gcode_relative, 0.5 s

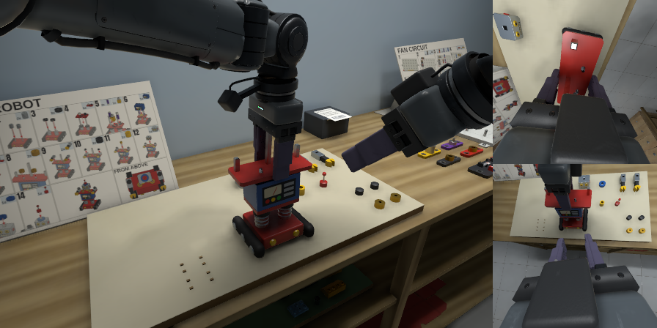R 74 -44 253, 65 27 -71, 38 -92 0, 38. L 226 31 175, 3 5 -100, -98 -17 -4, 57. Base. Camera -219 195 430, 85 -23 -47, -28 -96 -4

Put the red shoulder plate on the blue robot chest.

T2 G91 G1 X0.1 Y1.2 Z-4.7 A-2.1 B1.6 C-0.1 S67.2
